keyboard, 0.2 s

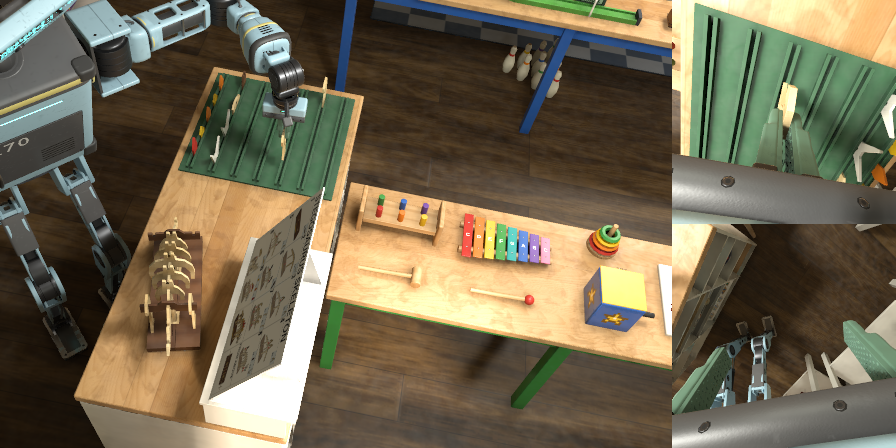R -680 1193 657, 0 100 0, -79 0 -61, 110. L -10 1398 1303, 1 100 1, -99 1 12, 5. Base. Camera 1567, 8 81 58, 100 -9 0

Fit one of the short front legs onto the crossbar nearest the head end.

L> a33 r10 s34 q1 x5
